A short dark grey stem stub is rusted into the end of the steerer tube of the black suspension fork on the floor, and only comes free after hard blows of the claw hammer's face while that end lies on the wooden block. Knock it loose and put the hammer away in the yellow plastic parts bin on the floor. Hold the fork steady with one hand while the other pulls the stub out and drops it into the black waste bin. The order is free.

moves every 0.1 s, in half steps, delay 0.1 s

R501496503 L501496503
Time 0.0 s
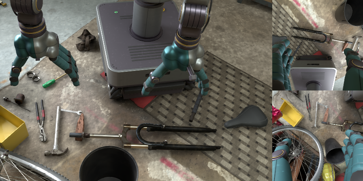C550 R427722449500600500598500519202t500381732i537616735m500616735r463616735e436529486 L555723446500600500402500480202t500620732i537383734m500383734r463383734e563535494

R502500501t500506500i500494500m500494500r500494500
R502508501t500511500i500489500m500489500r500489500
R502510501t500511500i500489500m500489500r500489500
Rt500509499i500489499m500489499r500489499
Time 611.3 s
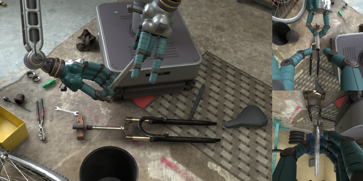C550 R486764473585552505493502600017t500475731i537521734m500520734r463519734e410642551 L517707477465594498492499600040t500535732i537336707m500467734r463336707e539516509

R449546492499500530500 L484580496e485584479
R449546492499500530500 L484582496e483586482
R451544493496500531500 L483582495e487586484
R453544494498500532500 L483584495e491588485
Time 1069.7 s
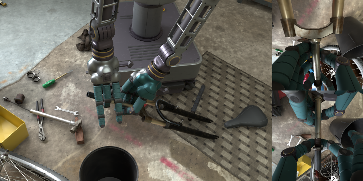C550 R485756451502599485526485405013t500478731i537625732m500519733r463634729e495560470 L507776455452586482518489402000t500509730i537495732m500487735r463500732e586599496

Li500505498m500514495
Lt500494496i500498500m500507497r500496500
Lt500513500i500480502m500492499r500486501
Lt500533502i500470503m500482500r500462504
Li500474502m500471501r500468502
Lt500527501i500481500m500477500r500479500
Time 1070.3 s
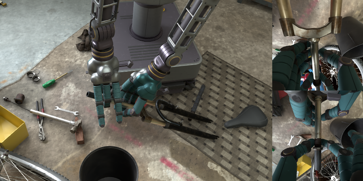C550 R485757451502599485526485405013t500478731i537625732m500519733r463634729e495560470 L508776454452586482518489402021t500526731i537474735m500476735r463478735e586599496

Lt500513500i500488499r500486499
Lr500492500
Li500496500m500499500
hold
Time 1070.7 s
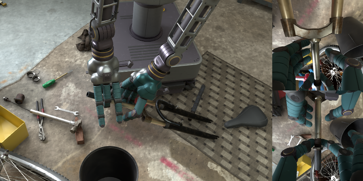C550 R485757451502599485526485405013t500478731i537625732m500519733r463634729e495560470 L508776455452586482518489402058t500544732i537459734m500458734r463460734e586599496

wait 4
L500494506
hold
hold
hold
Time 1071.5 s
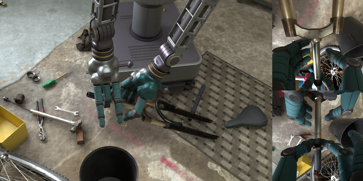C550 R485756451502599485526485405013t500478731i537625732m500519733r463634729e495560470 L508776455452586482518489402058t500545732i537458734m500458735r463459734e586599496

L510482508
R499492502 L519466512
R492510503498502499500 L525450512
R481532505 L528444516
R471552508496502498500 L535440521
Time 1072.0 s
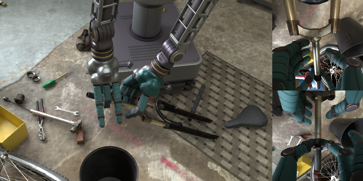C550 R484758451502599485525485405013t500478731i537625732m500519733r463634729e494561470 L511771456452586481518489402058t500545732i537458734m500458735r463459734e585591494

R468550504494502498500 L539438527
R468552509494502500500 L541438532
R470554505494502500500 L544442535
R471558508494504500500 L548446537504502500500
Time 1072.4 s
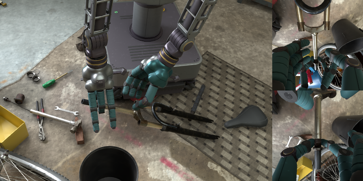C550 R478771452503598483524483404013t500478731i537625732m500519733r463634729e489574471 L519760460452586481518488402058t500545732i537458734m500458735r463459734e585576491

R472558506494504500500 L548448537505502498500
R475560507494504500500 L548446537505504493500
R477560508494502500500e494582519 L548446537506504492500
R479562509494504500500e495584522 L548446537508504490500
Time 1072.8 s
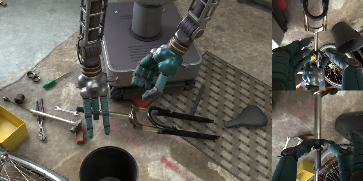C550 R472785453503598481522480404013t500478731i537625732m500519733r463634729e483589474 L529749467454587482518489402058t500545732i537458734m500458735r463459734e587563490

R481560510493504501500e492582525 L552450536508502490500
R479562509493504501500e490582529 L548448535508502490500
R482560508493504501500e492582531 L548448537508504490500
R485562509494504500500e492584536 L548450535509504489500
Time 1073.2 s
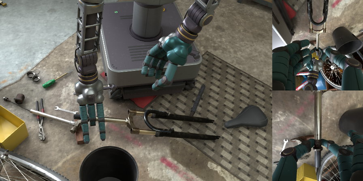C550 R468801454503598478520478404012t500478731i537625732m500519733r463634729e478605479 L539739473460591486516492402058t500545732i537458734m500458735r463459734e587549491

R487562510494504500500e492584540 L547454534508502490500
R487562510493504501500e493584545 L542456530508502490500
R489562506493506501500e494584547 L540462529506502492500
R491556505493506501500e493580549 L533466524505502493500
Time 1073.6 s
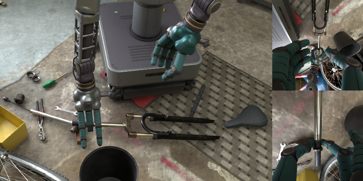C550 R465816456504597476517476405012t500478731i537625732m500518733r463634729e474621488 L549730479467594490514495401058t500545732i537458734m500458735r463459734e589537493

R496550505494504500500e494574547 L528472522505502493500
R499536502e497558540 L523474518504502495500
R500522500e499544530 L517480516504502495500
R500506500497502501500e505524515 L511488511
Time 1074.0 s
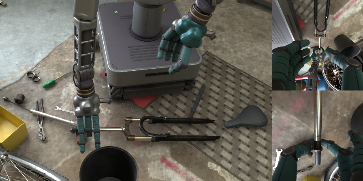C550 R463829457504596474515474405011t500478731i537625732m500518733r463634729e470635498 L555724483471595493513496401058t500545732i537458734m500458735r463459734e590530494

Re507510503
R500488500 L501498503
hold
hold
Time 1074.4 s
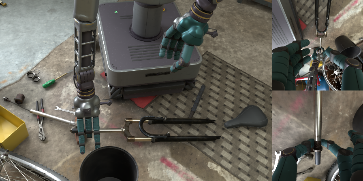C550 R463831457503596473514473405011t500478731i537625732m500518733r463634729e470638500 L556723484472596494513497401058t500545732i537458734m500458735r463459734e591529495

hold
hold
L502498501
hold
L500498500
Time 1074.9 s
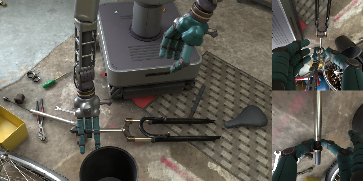C550 R463831456503596473514473405011t500478731i537625732m500518733r463634729e470638500 L556723484472596494513497401058t500545732i537458734m500458735r463459734e591529495

hold
hold
hold
R496492498
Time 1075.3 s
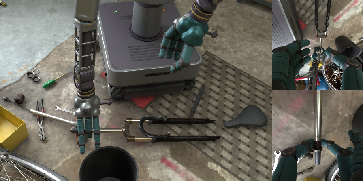C550 R463831456503596473514473405011t500478731i537625732m500518733r463634729e470638500 L556723484472596494513498401058t500545732i537458734m500458735r463459734e592529495

R494494498
R493500497497502503500
R493504495494502504500
R497506497e503528519
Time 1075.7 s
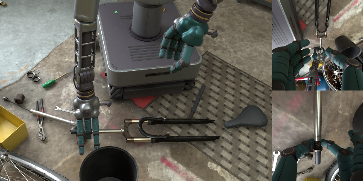C550 R462833456502596472514472405011t500478731i537625732m500518733r463634729e470639502 L556723484472596494513498401058t500545732i537458734m500458735r463459734e592529495

R496504498e484524519
R498502499e475520518
R501498503e477516514
Re485510511
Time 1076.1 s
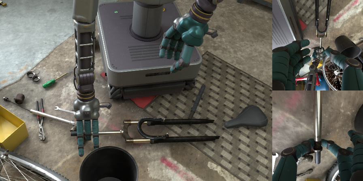C550 R462836455501596471514471405011t500478731i537625732m500517733r463634729e468644506 L556723484472596494513498401058t500545732i537458734m500458735r463459734e591529495

R502488501e491506501
Re495504496
Re500504496
Re501504498
